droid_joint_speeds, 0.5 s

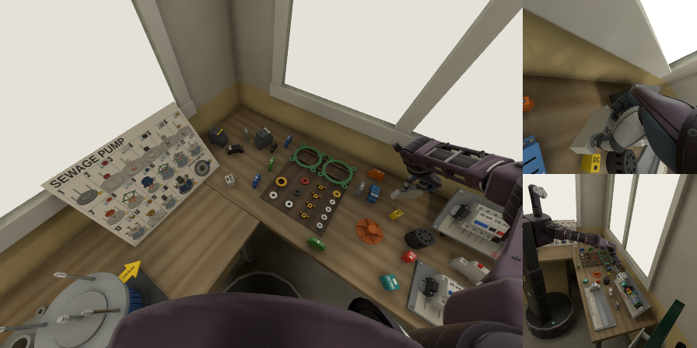R joints 81 55 -116 68 61 -75 109, 478 -485 107, -17 -1 -99, 9 -100 0, 26, tips 13 12 104, 13 65 105, 5 37 56, -8 34 51, -17 33 46. Torso joints 714. Base. Camera 122 2 663, 56 5 -83, 8 -100 0

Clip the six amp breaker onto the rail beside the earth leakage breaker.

[0.26, 0.34, -0.10, 0.77, -0.37, 0.03, -0.19, 0.87, 0.000, 0.000, 0.000, 0.000, 0.000, 0.000, 0.000, 0.000, -0.003, 0.000, 0.000, -0.005, -0.001, 0.002, -0.004, 0.000, 0.000, 0.000, 0.000]
